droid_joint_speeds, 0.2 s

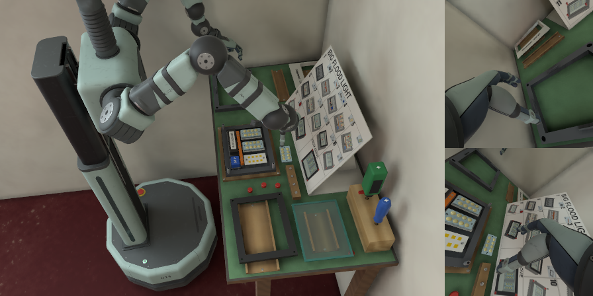R joints 129 -1 -25 94 -56 -11 -45, 537 -188 936, 1 1 -100, 54 84 1, 78, tips 13 -7 104, 19 82 106, 5 86 106, -8 33 56. L joints 143 18 -4 133 8 29 -6, 444 280 892, 0 0 -100, -98 -18 0, 76, tips 13 5 105, 20 -83 105, 5 -83 106, -8 -34 55. Torso joints 713. Base. Camera 258 -968 1869, 6 64 -77, 98 -18 -8

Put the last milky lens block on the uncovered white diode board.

[-0.84, 0.16, 0.22, -0.83, -0.16, -0.20, -0.48, 0.03, 0.000, 0.000, 0.000, 0.000, 0.000, 0.000, 0.000, 0.000, 0.000, 0.000, 0.000, 0.000, 0.00, 0.00, 0.00, 0.00, 0.00, 0.00, 0.00, 0.06, 0.000, 0.000, 0.000, 0.000, 0.000, 0.000, 0.000, 0.000, 0.000, 0.000, 0.000, 0.000, 0.000, 0.000, 0.000, 0.00]
